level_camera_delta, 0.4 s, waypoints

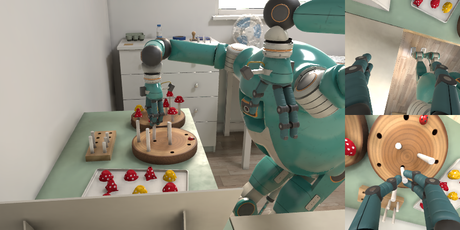R -74 414 986, -1 100 0, 50 1 -87, 1, tips 0 -9 145, 12 10 147, -12 9 147. L 221 265 631, 0 100 0, -27 0 96, 126, tips 0 75 145, 12 -74 147, -12 -74 147. Base. Camera 528, -1 37 93, 100 1 0

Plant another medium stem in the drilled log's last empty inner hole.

R499503503495500496499t500503499i500498499m500498499 L500500500 B500500500
